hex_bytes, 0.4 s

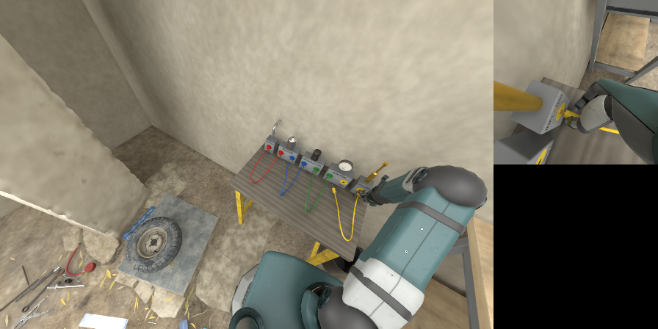R 616 802 423, -13 68 73, 67 60 -44, 2, tips 15 36 124, 15 60 126, 7 45 63. Base. Camera 856, 0 79 61, 100 0 0

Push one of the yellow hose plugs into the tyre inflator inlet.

8467EE81A806803808FFF8148867BB81F76E7B4800800800800800800
